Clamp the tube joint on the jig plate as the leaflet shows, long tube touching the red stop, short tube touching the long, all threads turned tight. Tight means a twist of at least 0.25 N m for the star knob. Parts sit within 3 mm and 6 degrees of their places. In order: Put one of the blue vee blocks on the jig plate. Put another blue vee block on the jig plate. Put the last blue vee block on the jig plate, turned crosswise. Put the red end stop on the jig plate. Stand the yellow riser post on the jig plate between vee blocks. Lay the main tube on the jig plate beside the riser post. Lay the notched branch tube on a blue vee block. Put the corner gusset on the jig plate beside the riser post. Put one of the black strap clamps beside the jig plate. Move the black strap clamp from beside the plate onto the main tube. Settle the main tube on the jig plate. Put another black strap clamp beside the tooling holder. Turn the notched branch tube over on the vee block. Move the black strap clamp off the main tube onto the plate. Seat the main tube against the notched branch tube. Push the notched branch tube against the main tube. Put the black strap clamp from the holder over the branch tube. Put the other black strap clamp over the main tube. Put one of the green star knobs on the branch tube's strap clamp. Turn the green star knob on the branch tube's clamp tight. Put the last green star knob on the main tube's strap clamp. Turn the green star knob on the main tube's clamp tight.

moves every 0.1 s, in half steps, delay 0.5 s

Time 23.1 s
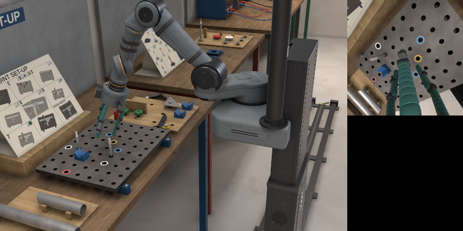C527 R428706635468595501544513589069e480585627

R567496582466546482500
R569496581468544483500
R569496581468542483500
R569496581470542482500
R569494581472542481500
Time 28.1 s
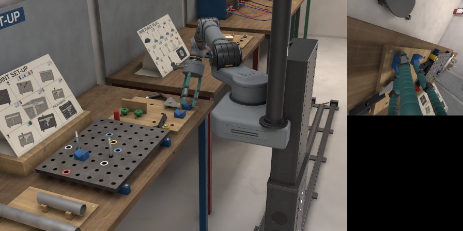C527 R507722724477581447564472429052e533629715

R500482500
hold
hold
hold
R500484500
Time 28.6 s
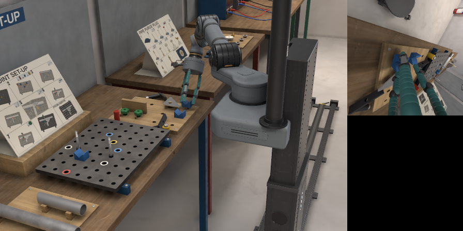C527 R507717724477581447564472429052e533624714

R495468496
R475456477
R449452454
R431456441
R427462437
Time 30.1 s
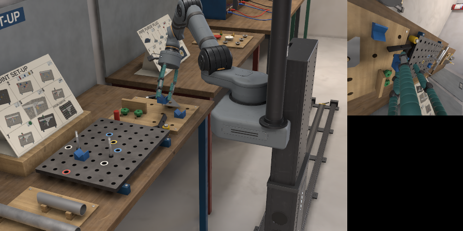C527 R475700696477581447564471429052e509602691

R422494432
R423494434
R423500434
R423508434
R427516437
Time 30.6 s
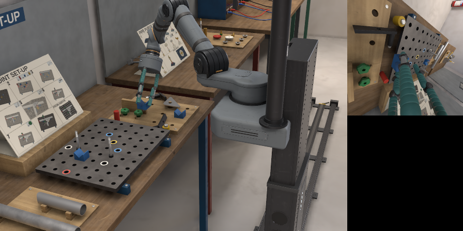C527 R455698677477581446564471429052e495599678

R431522441
R449532459
R470536477
R489532492
R498524501
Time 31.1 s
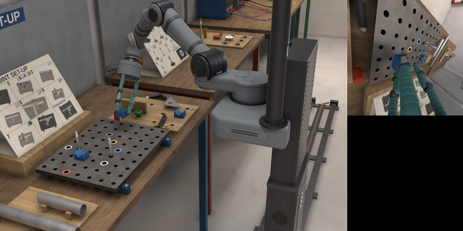C527 R434699659477581446564471429052e482602666

R501512502
hold
hold
hold
hold
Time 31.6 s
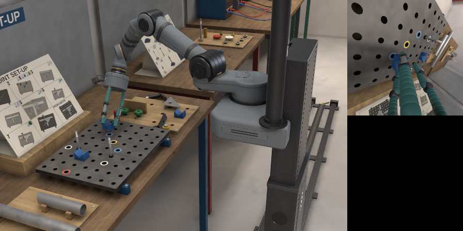C527 R425708651477581446564471429052e476609663

R500504500
R497512499
R497514499
R498512501
hold
R500500500
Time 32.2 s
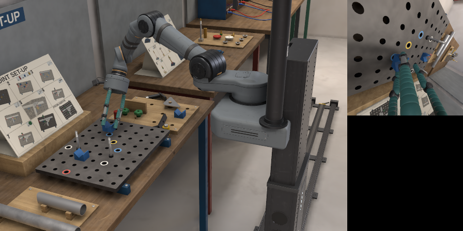C527 R425709651477581446564471429052e476609663

hold
hold
hold
R500502500
R500506500
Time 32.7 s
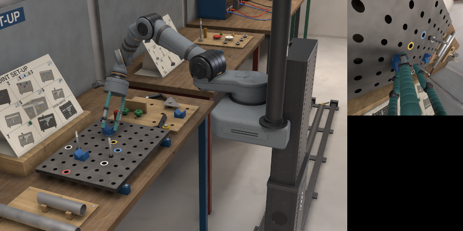C527 R424712651477581446564471429052e475611663

R501510502
R501510502498500501517
hold
hold
hold
hold
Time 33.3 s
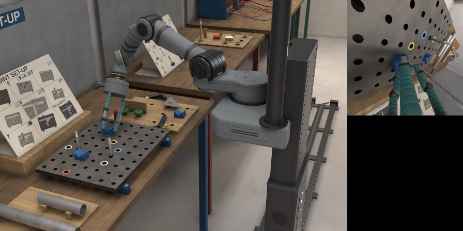C527 R424713651477581446564471429052e475612664

hold
hold
hold
hold
hold
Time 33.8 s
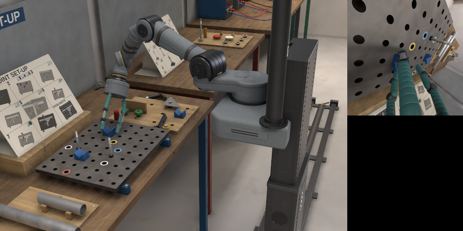C527 R424714651477581446564471429069e475613664

R499500498
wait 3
R504488507
R509474518503498501500
R520460530506494503500
R531456538510484506500
R537468537517470511500
R542488528525458514500
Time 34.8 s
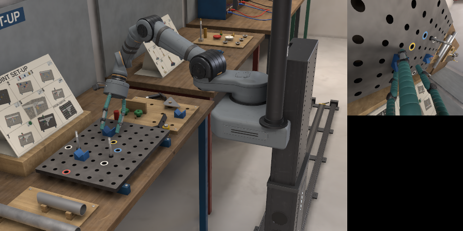C527 R424714650477581446564471429069e475613664

R543500523529452517500
R542500521531450516500
R543500523529450512500
R544500524528448510500e513476477
R544502524527446509500
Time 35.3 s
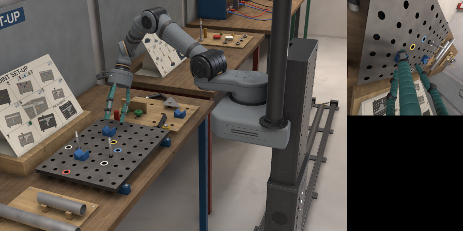C527 R431705659479585451576483438069e481603665

R543500523526448507500
R543498523525448505500
R544500524524446503500
R543500523523446501500
R543500523524446499500
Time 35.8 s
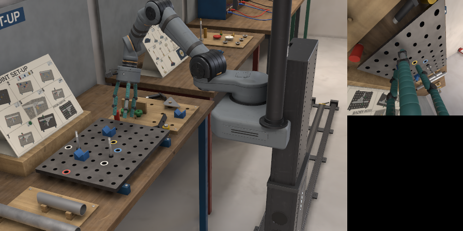C527 R443705666485593467597508479069e485595660

R544498524523444497500
R544498524521444496500
R544500524520446494500
R544500524520446492500
R543500523519444488500
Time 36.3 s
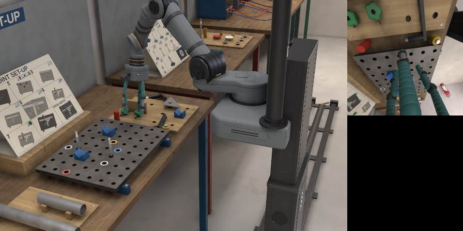C527 R454705672493598484595512530069e489588655

R543498523518444486500
R543498523517446485500
R542498525517446485500
R544498524516446483500
R543498523514446479500
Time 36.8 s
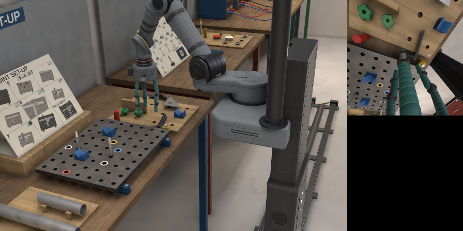C527 R466705679500600502566498575069e492584652

R543498523515448477500
R542498525514448475500
R542498525513448473500
R544496524513450473500
R544496524512450471500
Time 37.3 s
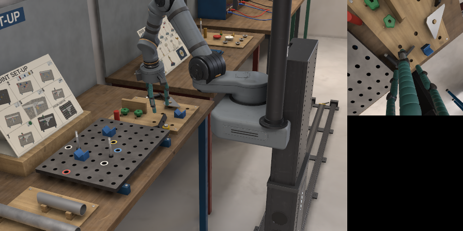C527 R478704685508598519519480596069e494582649

R542498525511452469500
R539508527509462473500
R533520528508472480500
R521524523505484488500e497530511
R510522515e497524508
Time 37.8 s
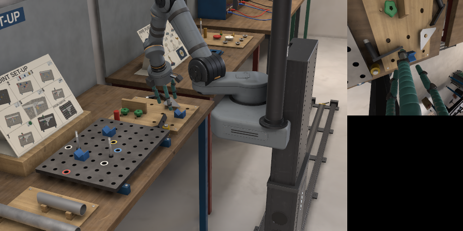C527 R489704692515592536466471589069e495583646

R504512507
hold
hold
hold
hold
